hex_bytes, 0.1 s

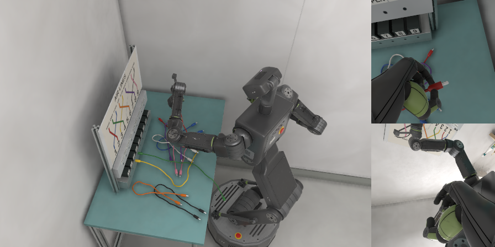R 378 1429 1435, -19 -98 2, -84 15 -51, 17, tips 17 24 107, 17 69 108, 6 44 74, -10 40 66, -21 39 59. L -63 1575 1473, 44 82 37, 86 -51 9, 2, tips 18 -33 106, 19 -56 108, 6 -45 63, -10 -43 56, -22 -42 50. Base. Camera 1746, -1 77 64, 100 2 0

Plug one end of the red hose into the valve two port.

7FD804801800800800D138008008008008008008008008008008008008008008007B88957477437EF890FFF800800800800800800800800800800800800800800800800800800
